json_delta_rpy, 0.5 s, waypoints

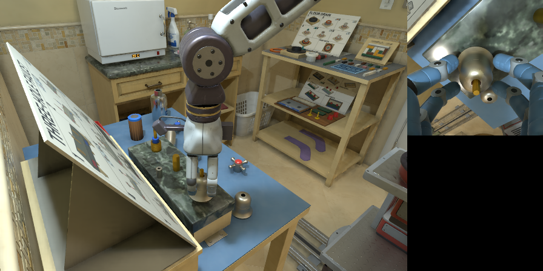R 813 -277 115, -1 0 -100, -61 -79 0, 38, tips 19 -26 146, 18 28 147, -18 29 147, -18 -27 147. Base. Camera 1054 41 467, -52 -68 -52, -81 59 3

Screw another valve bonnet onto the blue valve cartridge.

{"arm": {"position": {"x": -2.1, "y": 1.1, "z": 45.3}, "rotation": {"roll": 0.0, "pitch": 0.0, "yaw": 1.3}, "thumb": {"thumb_x": 0.0, "thumb_y": -0.9, "thumb_z": 0.1}, "index": {"index_x": 0.0, "index_y": -0.9, "index_z": -0.1}, "middle": {"middle_x": 0.0, "middle_y": -1.8, "middle_z": 0.0}, "ring": {"ring_x": 0.0, "ring_y": -0.4, "ring_z": -0.1}}, "base": {"forward": 0.0, "left": 0.1, "turn_left": 0.0}}
